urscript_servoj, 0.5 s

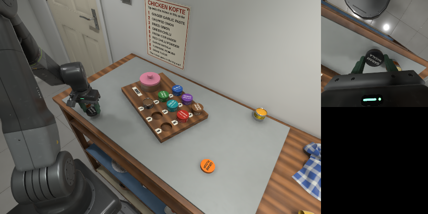R joints -52 32 112 -3 32 23, 349 259 62, 7 4 -100, -53 85 0, 55. Torso joints 493. Base. Camera 81 -370 701, 55 44 -71, 63 -78 0
servoj([-0.9153, 0.5640, 1.9466, -0.0567, 0.5514, 0.4071])
rq_move(128)
set_torso([0.493])
set_base([0.000, 0.000, 0.0000])

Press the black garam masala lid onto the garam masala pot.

servoj([-0.8861, 0.5404, 1.9318, -0.0512, 0.5906, 0.3806])
rq_move(156)
set_base([0.000, 0.000, -0.0002])
